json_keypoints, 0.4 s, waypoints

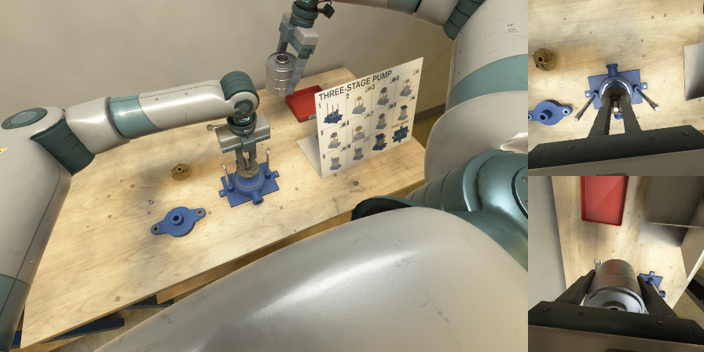R 636 -378 237, 2 24 -97, -100 9 0, 95. L 464 -160 131, 0 0 -100, -10 -100 0, 22. Base. Head -28 60. Camera 119 -36 689, 44 -23 -87, -47 -88 0
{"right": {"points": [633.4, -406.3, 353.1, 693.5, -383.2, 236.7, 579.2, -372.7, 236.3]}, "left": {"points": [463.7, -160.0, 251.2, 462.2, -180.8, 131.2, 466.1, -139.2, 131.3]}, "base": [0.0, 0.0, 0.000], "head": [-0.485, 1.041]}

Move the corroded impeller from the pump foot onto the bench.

{"right": {"points": [632.2, -407.2, 358.7, 687.5, -382.9, 242.5, 583.4, -373.3, 242.1]}, "left": {"points": [495.4, -152.1, 331.3, 494.5, -162.0, 211.3, 496.4, -142.1, 211.3]}, "head": [-0.484, 1.041]}
